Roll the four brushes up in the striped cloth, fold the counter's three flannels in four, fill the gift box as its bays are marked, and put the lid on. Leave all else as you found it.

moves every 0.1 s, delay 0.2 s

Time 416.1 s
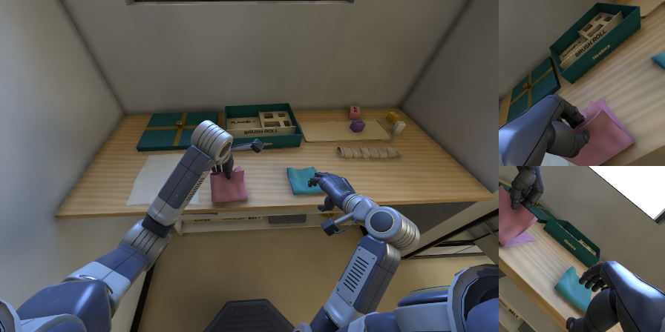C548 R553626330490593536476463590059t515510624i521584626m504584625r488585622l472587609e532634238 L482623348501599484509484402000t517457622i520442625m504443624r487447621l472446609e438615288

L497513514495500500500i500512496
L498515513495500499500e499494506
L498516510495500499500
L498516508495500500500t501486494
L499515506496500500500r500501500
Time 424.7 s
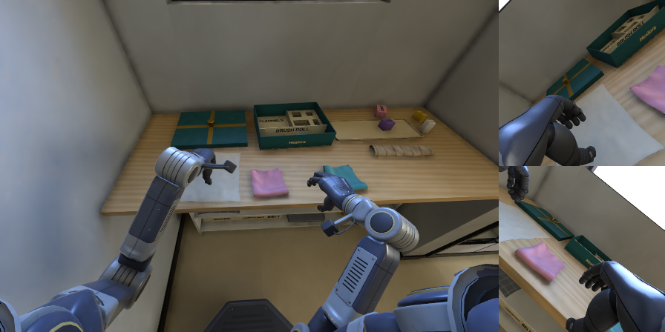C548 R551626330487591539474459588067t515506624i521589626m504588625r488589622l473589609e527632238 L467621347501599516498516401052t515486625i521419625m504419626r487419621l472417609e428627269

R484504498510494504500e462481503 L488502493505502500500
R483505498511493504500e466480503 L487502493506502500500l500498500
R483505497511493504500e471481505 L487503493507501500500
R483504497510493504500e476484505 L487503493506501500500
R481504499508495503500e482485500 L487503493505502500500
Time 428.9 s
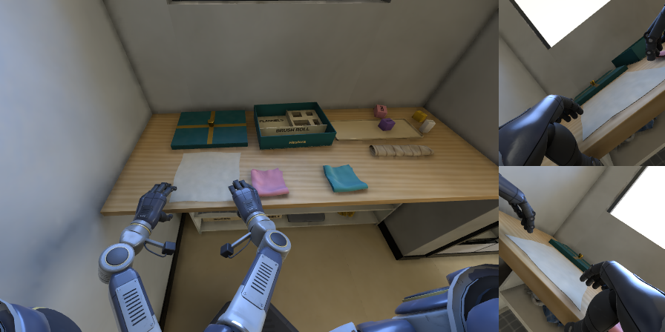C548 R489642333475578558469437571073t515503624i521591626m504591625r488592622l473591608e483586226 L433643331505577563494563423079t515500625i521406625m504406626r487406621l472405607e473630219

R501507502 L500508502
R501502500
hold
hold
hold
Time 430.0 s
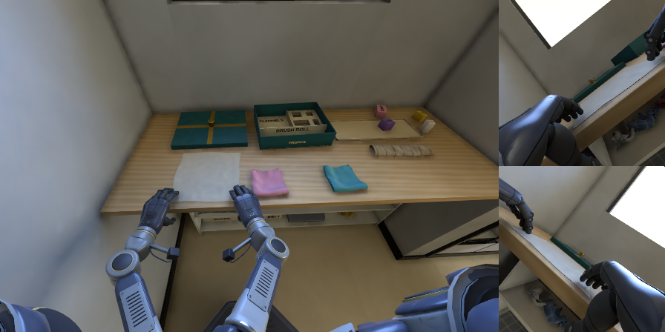C548 R489647334474577559469436570073t515503624i521591626m504591625r488592622l473591608e484589227 L433648332505576564494564424079t515500625i521406625m504406626r487406621l472405607e473630219

R501502498 L501501499
R501505498500501500500 L501502499
R501504499 L501502499
R501502499t500502500i500497500m500498500r500497500l499500500 L501502499t500498500i500502500m500502500r500502500l500502501
Rt500505500i500499500m500499500r500494500l500497501 L501501498t500496500i500503500m500501499
R500499497t500503500i500498500m500497500r500498500l500498501 L501499497t500499500m500503500r500504500l500503501
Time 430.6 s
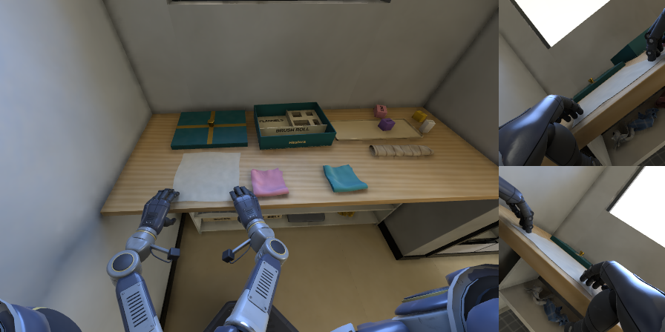C548 R489649334475577559470436570073t515503624i521591626m504591625r488592622l473591609e485590227 L434649332505576564494564424079t515500625i521406625m504406626r487406621l472405607e473630219

Ri500499500m500499500r500496500l500498500 L501498497t500497500i500504500m500504500l500503501
R500498497t500506500i500496500m500497500r500497500l500499500 L501498497t500496500m500502500r500505500l500504501
R500498497t500503500i500497500m500497500r500497500 L501497497t500499500i500503500m500503500
R500498497t500504500i500496500m500495500r500496500l500497500 L501497497t500497500i500505500m500505500r500505500l500504501
R500498497t500502500i500496500m500495500 L501497497t500497500i500505500m500505500
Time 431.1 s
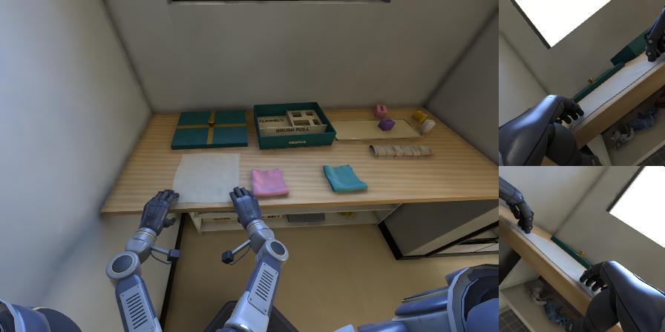C548 R489648333475577559470436570064t515509624i521588626m504588625r488585622l473587609e485589226 L434648331505577564494564424070t515495625i521410625m504409625r487412621l472411609e474629218

R500498497t500504500i500495500m500495500r500496500l500496500 L501497497i500505500m500505500r500505500l500505500
R500498497i500495500m500495500 L501498497t500497500i500505500m500505500
R500498497t500504500i500495500m500495500r500496500l500497500 L501498497t500497500i500505500m500505500r500505500l500504500
R500498497t500504500i500495500m500495500l500497500 L501497497t500497500i500505500m500505500
R500498497t500504500i500495500m500495500r500495500l500497500 L501497497t500493500i500505500m500505500r500505500l500504500
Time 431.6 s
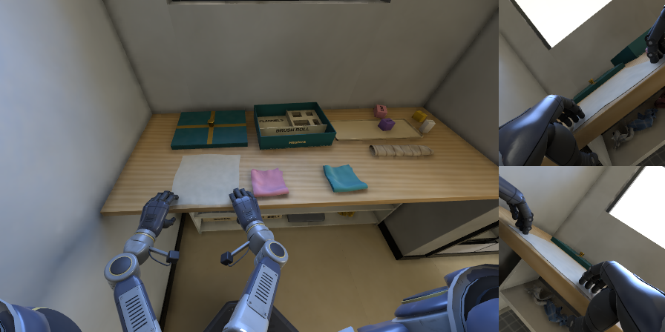C548 R489647332475577559470436570054t515513624i521582626m504582625r488581622l473582610e485588225 L434647330505576564494564424060t515492625i521417625m504417625r487418621l472417609e475629218

R500498498t500504500i500495500m500495500l500497500 L501498497t500496500i500505500m500505500
R500498498t500504500i500495500m500495500r500495500l500497500 L501498497t500496500i500505500m500505500r500505500l500504500
R500498497t500504500i500495500m500495500l500497500 L501498497t500496500i500505500m500505500l500503500
R500498497i500498500m500499500r500496500l500495500 L501498497i500505500m500505500r500505500l500505500
R500498497t500509498i500494499m500497499r500496500l500495500 L501498497t500495500i500504500m500505500
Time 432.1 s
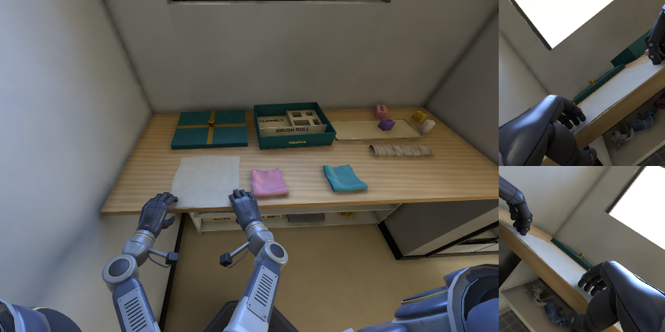C548 R488646331475577559470436570042t515519624i521576626m504576625r488574622l473577610e485587223 L434646328505576564494565424047t515485625i521424625m504424626r488425621l472422609e476628217

R500498497t500504500i500494500m500495500r500496500l500497500 L501498497t500495500i500505500m500506500r500505500l501505500
R500498497t500503500l500497500 L501497497t500495500i500505500
R500498497t500501501i500495500m500496500r500496500l500496500 L501497497t500495500i500505500m500506500r500505500l500505500
Rt500503501i500495500m500495500 L501498497t500494500i500504500
R500498498t500501500i500497500m500499500r500496500l500495500 L501498497t500494500i500505500m500506500r500505500l500505500
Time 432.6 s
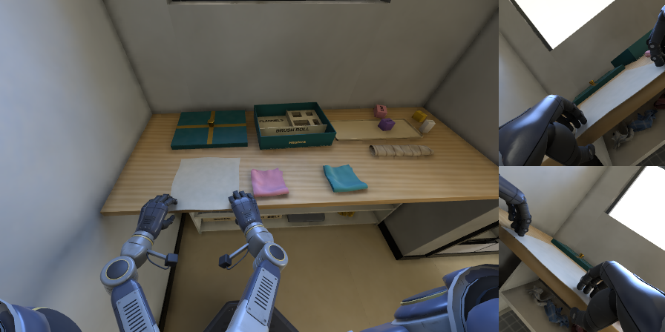C548 R488645330475577559470436570031t515525624i521570626m504571625r488569622l473571610e485586222 L434645327505576564494564424033t515478625i521431626m504430626r488431621l473428609e477628217

R500498497t500509498i500493499m500497499r500496500l500495500 L501498497t500494500
R500498497t500505500i500493500m500494500r500495500l500495500 L502498497t500495499i500503499m500503499r500506500l500506500
R500498497m500495500 L502498497t500488497i500507498m500505498r500506500l500506500e505498501
Rt500501501i500496500m500496501 L501498497t500498499i500502500m500502499e503498501
R501499498t500503499i500495498m500498499r500496500l500496500 Lt500492498i500504499m500503499l500503500e498500497
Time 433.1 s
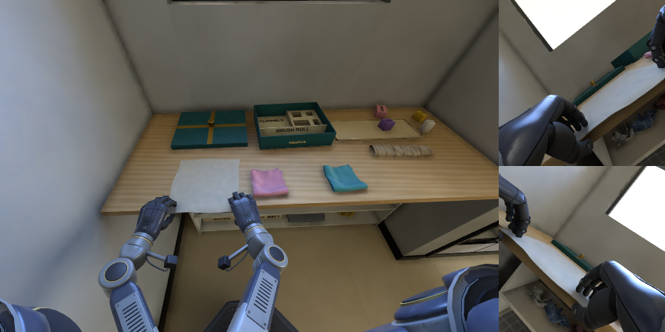C548 R487645329475577559470436570018t515532624i521565626m504566625r488563622l473565610e485585221 L435644326505576564494564424020t515471624i521436625m504435626r488437621l472435609e477627216

Rt501511497i500491498m500496499r500495500l500495500 Lt501488496i500506498m500504499r500501500e493501494
R500500499t501513496i500490497m500495498l500495500 Lt502483494i500509497m500505498r500501500l500501500e491501493
Rt501513496i500490498e498497503 Lm500505499l500501500
R500500499t501511496i499489497m500496499r500498500e497495505 L501499498i500506498m500504499r500502500l500502500e496500496
R501500498t501511495i499488496m500497499l500499500e496493505 L501498498
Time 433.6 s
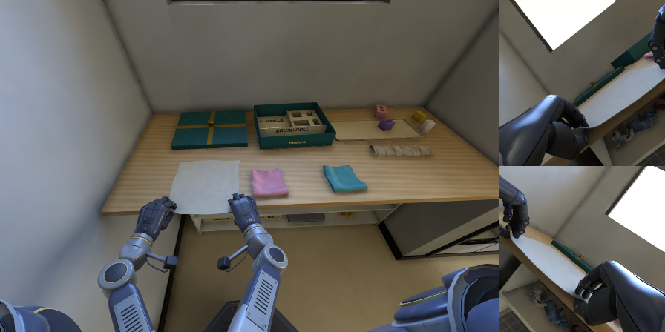C548 R487644329475576559470435570003t516542622i521560625m504560624r488557622l472558610e484584221 L435644326505576564494565424000t516455620i521442623m504440624r488442621l472440609e476627214

R501500498t501510496i499488496m500497499r500498500l500498500 Lt501493497i499507498m500503499r500502500
R501499498t501510496i499488496 Ll500501500
R500499497m500498500 Lt501492497i499508498m500503499r500502500l500502500
R500498497t501509496i499487496r500499500l500499500
Rt501509496m500498500r500498500
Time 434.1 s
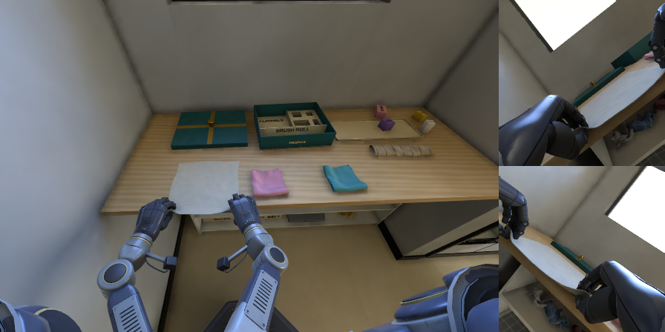C548 R487643328475577559470436570000t516546621i521558625m504557623r488555622l472556610e483582222 L435644325505576564494564424000t516455620i520443624m504443623r488444621l472442609e475627213

R501498499t501510496l500499500 Lt501491497i500508498r500501500
R501498499i500487496m500498500l500498500 L500499499l501501500
Ri500487495 Lm501503500r500501500
Rt501512495m500497499r500499500 Lt501490496i500510497m501503500r500501500l500502500
Ri498487495r500498500l500499500 Lm500503500r500501500
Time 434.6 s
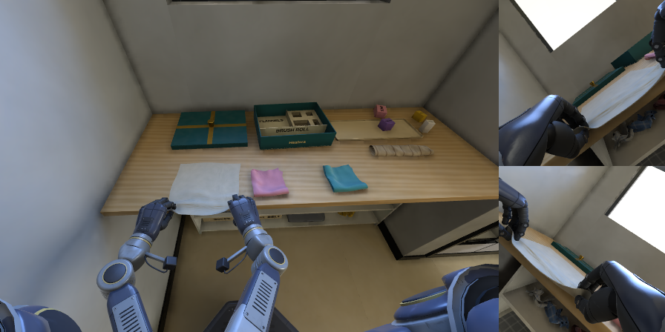C548 R487642327475577559470436571000t516545621i522557626m504555624r488553622l472554610e483581221 L435643325505576564494564424000t516455621i521443625m504444623r488446621l473444609e475627213

Ri498487495 Lt501489496m500503499r500502500
Li499510496m500504499l500501500
hold
Lt501488495i499511496r500501500l500501500
hold
hold
hold
Ll501501500
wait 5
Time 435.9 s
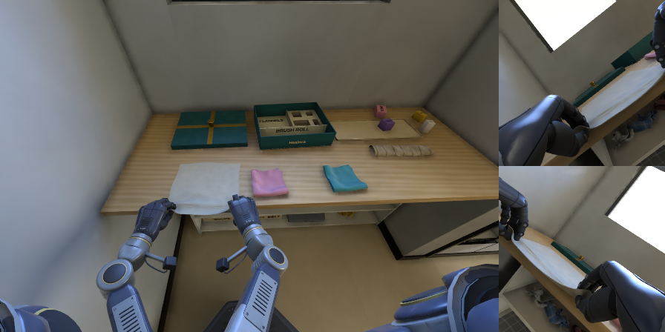C548 R487642327475577559470436570000t516546621i521557626m504554624r488551622l472553610e483581221 L435643325505576564494565424000t516455621i521443625m504445624r488448621l473447609e475627213

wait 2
R501498501499500500500 L501498502498504500500
R501496502498501499500 L500496505497508500500
R500493503497502499500 L499493508496511500500m500504499r500501500
R499492503496503499500 L499491509495513500500i499511496
R499491504495503498500 L498489513494515501500t500491497i499507498m500502500
R499490505494503498500 L499490513493517501500t501490496i499508497m500502499
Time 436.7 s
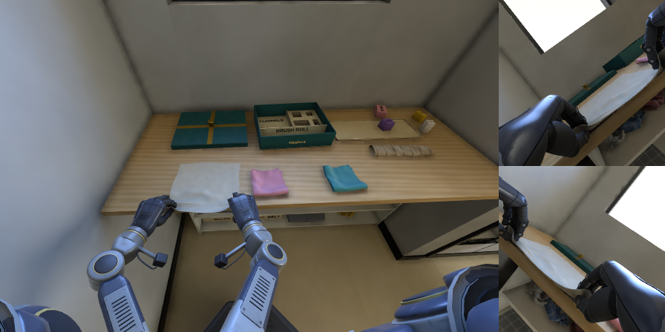C548 R487640329478580556471440574000t516546621i521557626m504554624r488551622l472553610e482576223 L435641328515580558482560422000t516456622i521445625m504446624r488449622l473447609e466633221

R500490504494503498500 L499489512493517500500t500495498i499506498m500501499l500501500
R500490503495503498500 L499488511493517500500t500497499i500505499m500501500r500501500
R501499499500500500500 L501499499500500500500
hold
Lt500495499
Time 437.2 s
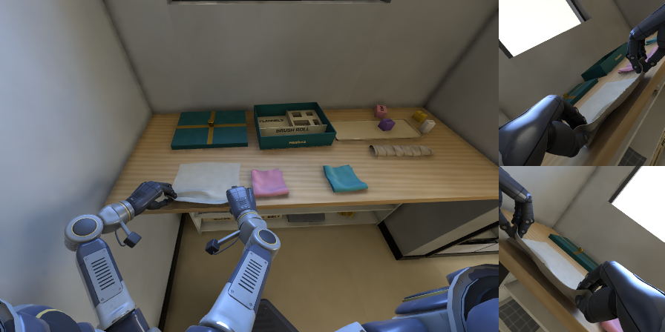C548 R487637330482585550472447580000t516546621i521557626m504554624r488551622l472553610e480566225 L435638332526585545464552422000t516457623i521445626m504447625r488450622l473448609e451636233

Li499505498
Ll500501500
Li499506498m500502499r500501500
Lt500495498
hold
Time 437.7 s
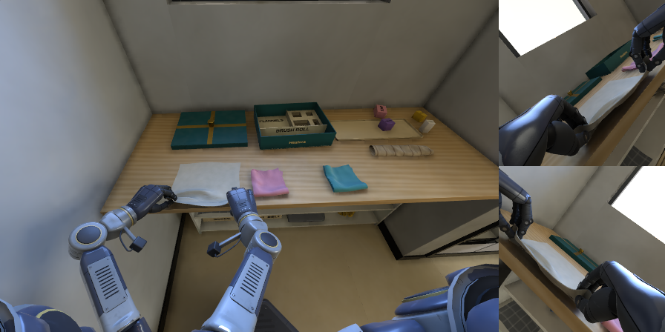C548 R487637330482584551472446579000t516546621i521557626m504554624r488551622l472553610e480568226 L434638332525585547466553422000t515457623i521444626m504446625r488450621l473449609e452636232

hold
hold
R501500499
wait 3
R501498503 L501498503
R501497507 L501496507501499501500
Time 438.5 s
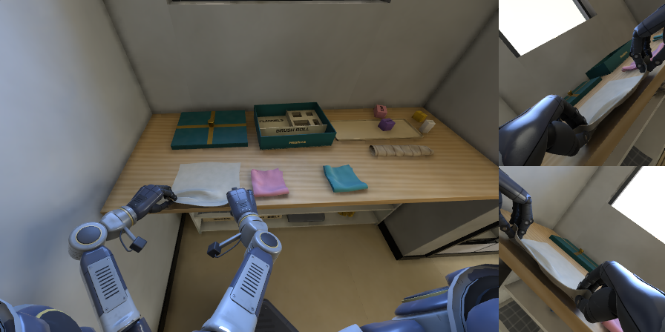C548 R487637330482584551472446579000t516546621i521557626m504554624r488551622l472553610e480568226 L434638332525585547466553422000t515457623i521445626m504447625r488451621l473449609e452636232

R501500499 L501499499500500500500
L501501495
hold
R501499499
hold
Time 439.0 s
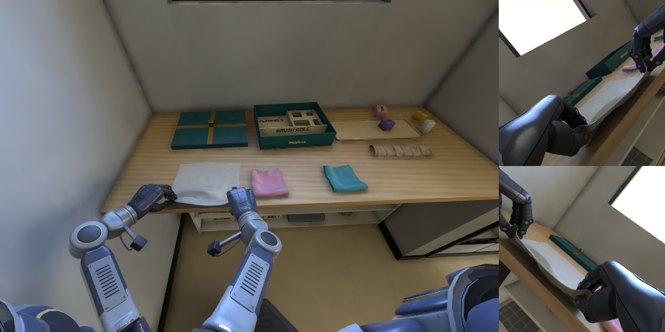C548 R487637330482584551472446579000t516546621i521557626m504554624r488551622l472553610e480568226 L434638332525585547466553422000t515457623i521445626m504447625r488451621l473449609e452636232

hold
Re501504495
Re505515488
Re507520485
Re507518487
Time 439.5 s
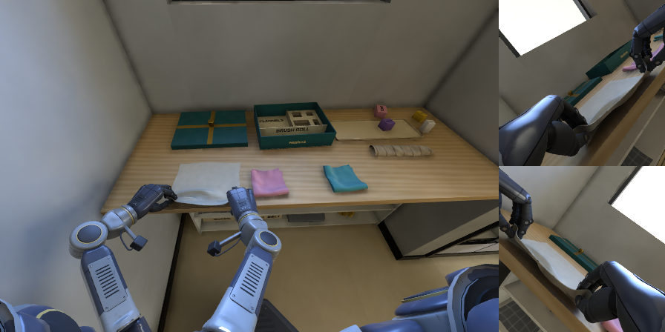C548 R487637330482584551472446579000t516546621i521557626m504554624r488551622l472553610e481571223 L435638332525585547466553422000t515457623i521445626m504447625r488451621l473449609e452636232

hold
hold
L500499500
R501499502501500501500 L500499502500501500500
R501499504502499502500 L501498504
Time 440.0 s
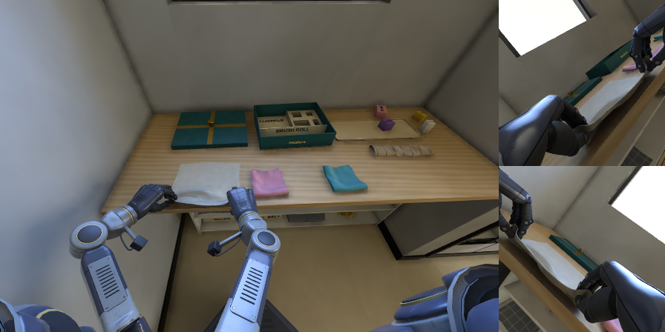C548 R487637330482584551472446579000t516546621i521557626m504554624r488551622l472553610e483576220 L434638332525585547466553422000t515457623i521445626m504447625r488451621l473449609e452636232

R501499506503498503500 L501498506500502500500
R502498507504498504500 L501498508500503500500
R501498509505498505500 L501497510500503500500
R501498510505498505500 L500497511499503500500
R501498511505498505500 L500496511499504501500
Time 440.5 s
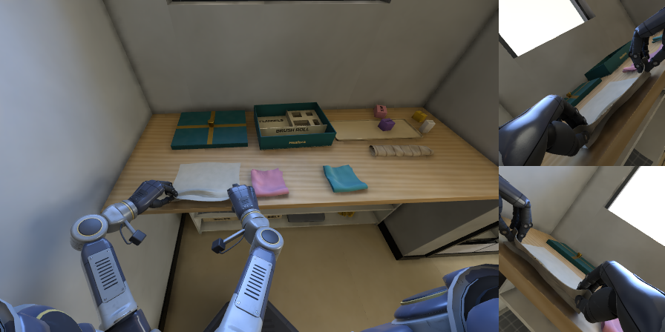C548 R486636335475579555473439575000t516546621i521557626m504554624r488551622l472553610e484583222 L434637337527585545463553423000t515457623i521445626m504447625r488451621l473449609e447637236

R501498511505498505500 L501497511500504501500
R501499510505498505500 L501497511500503500500
R502499510505498504500 L500497511500503500500
R502498511505498504500 L500497511500503500500
R501498511503498503500 L501497511500503500500
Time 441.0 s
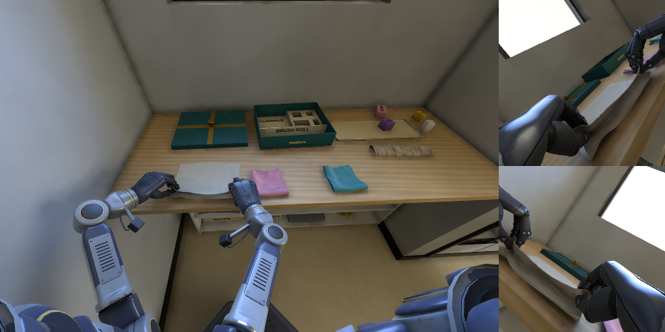C548 R486636340467572561476431569000t516546621i521557626m504554624r488551622l472553610e485590226 L434636343529586542458552425000t515457623i521445626m504447625r488451621l473449609e442636242

R500499512 L501497512
R500498514501500500500 L500497512500502501500
R501498514 L500498512499502501500
R501498513 L501497512499502500500
R500498513 L501497512
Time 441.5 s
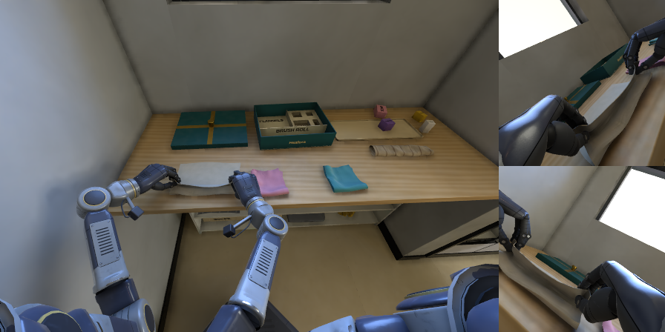C548 R486635349463569563477428565000t516546621i521557626m504554624r488551622l472553610e487596234 L434635350531586540454550427000t515457623i521445626m504447625r488451621l473449609e435634250

R500498513 L501497512500501500500
R501499512 L501498511500502500500
R501499511e498498514 L500497509
R500498509 L500498507500501501500
R500498506 L501499505
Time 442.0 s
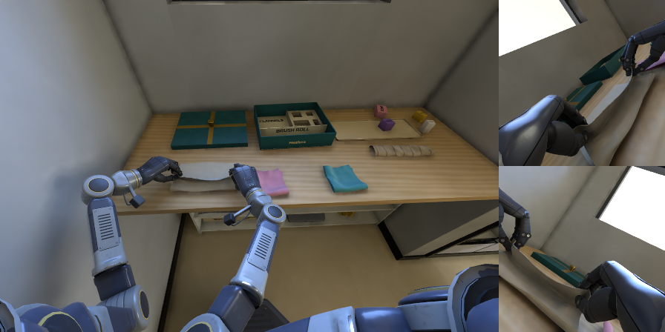C548 R486634356463569563477428565000t516546621i521557626m504554624r488551622l472553610e486596241 L434634357533586538452550428000t515457623i521445626m504447625r488451621l473449609e431632256

R501499502 L501498502
hold
L501499499
hold
hold
Re502503499
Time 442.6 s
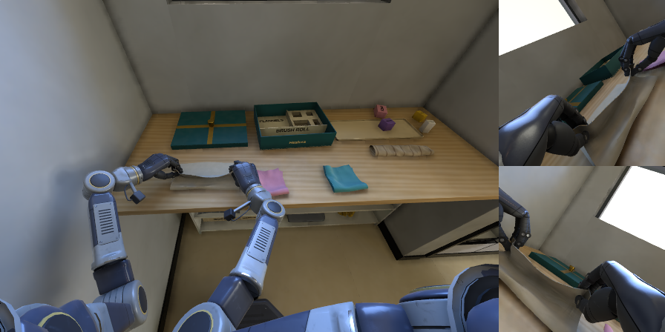C548 R485634358463569563477428565000t516546621i521557626m504554624r488551622l472553610e486596243 L434634359532587538451550428000t515457623i521445626m504447625r488451621l473449609e430631257

Re511519491
Re522535483
Re530541482
R501499499e534539486
Re537536490
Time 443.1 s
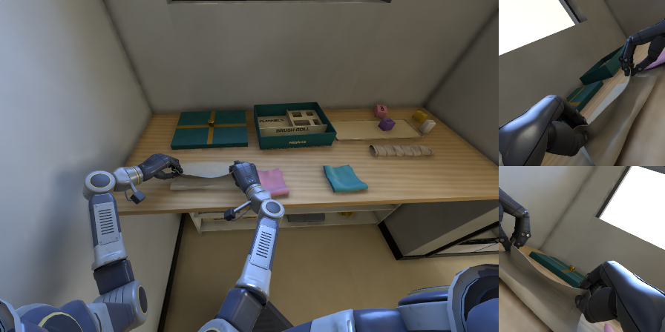C548 R486634358463569563477428565000t516546621i521557626m504554624r488551622l472553610e495609237 L434634358532587538451550428000t515457623i521445626m504447625r488451621l473449609e430631257

Re538533493
Re538529497
Re536524500
Re534520503
Re532517504
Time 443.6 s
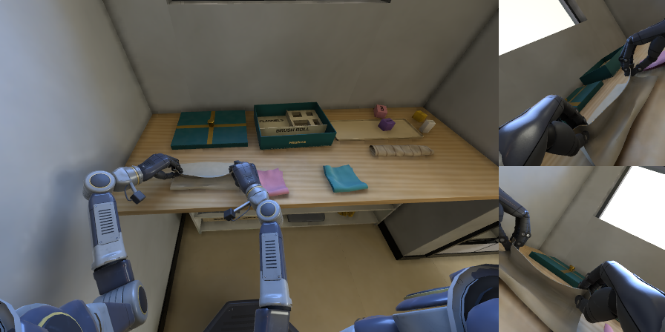C548 R485634358463569563477428565000t516546621i521557626m504554624r488551622l472553610e515626233 L434634359532587538451550428000t515457623i521445626m504447625r488451621l473449609e430631257

Re530514506
Re528512507
Re525509507
Re522507507
Re521506507
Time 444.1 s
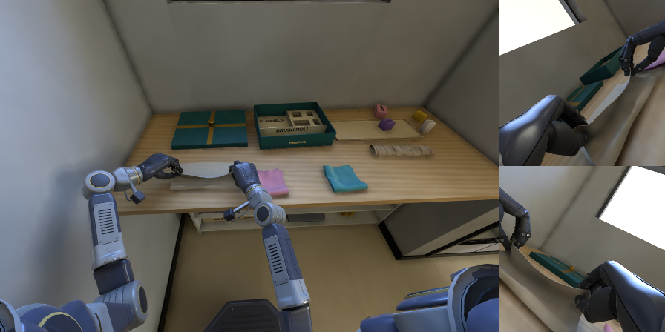C548 R485634358463569563476428565000t516546621i521557626m504554624r488551622l472553610e528632236 L434634359532587538451550428000t515457623i521445626m504447625r488451621l473449609e430631257

Re519505507
Re517504507
Re515503507
Re514502506
Re512502506
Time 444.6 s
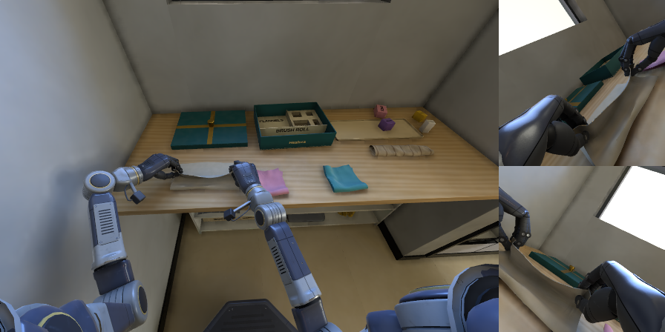C548 R485634358463569563477428565000t516546621i521557626m504554624r488551622l472553610e541636240 L434634358532587538451550428000t515457623i521445626m504447625r488451621l473449609e430631257

hold
hold
hold
hold
hold
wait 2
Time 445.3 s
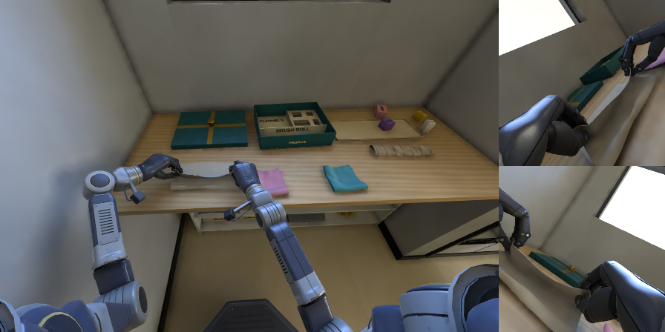C548 R485634358463569563477428565000t516546621i521557626m504554624r488551622l472553610e544636241 L434634358532587538451550428000t515457623i521445626m504447625r488451621l473449609e430631257

R501493497498501500500 L502493501
R502486495495501499500 L504486503500500501500
R502480494493501498500 L505480505500500503500
R503475493493502497500 L506475507500499503500
R503470492491503497500 L507472508500499503500
R503468491490503496500 L508469508501499503500
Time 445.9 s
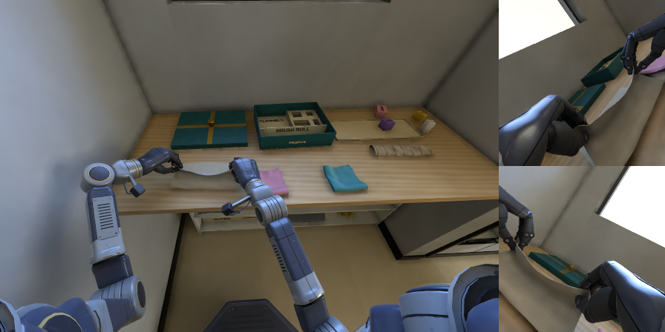C548 R486626356467575557476435572000t516546621i521557626m504554624r488551622l472553610e539635243 L435626361529588538450548428000t515457623i521445626m504447625r488451621l473449609e428630261

R504467491490502496500 L508468509501499504500
R504467490490502497500 L508468509500499504500
R505468490490503497500 L511469510500499503500
R506470489490504497500 L515471510500501503500
R507476489493508500500 L519476510500505504500
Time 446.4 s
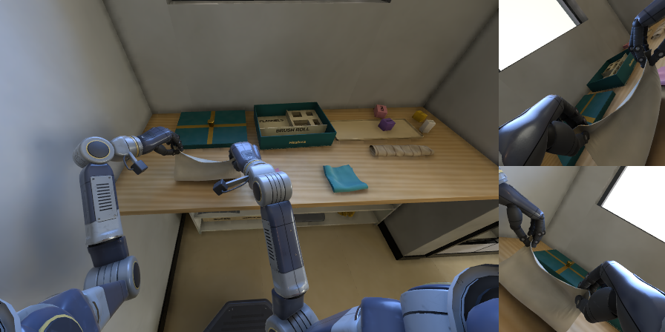C548 R488608350474587543477451584000t516546621i521557626m504554624r488551622l472553610e520629250 L439609367523589539448545427000t515457623i521445626m504447625r488451621l473449609e423623272

R506482490496510504500 L524481511500510504500
R507486490497511505500 L528484511501512504500
R508486490497512504500 L529485511501512504500e497480521
R507486490497511504500 L529485510501512504500
R507486490497511505500 L529485510501512504500
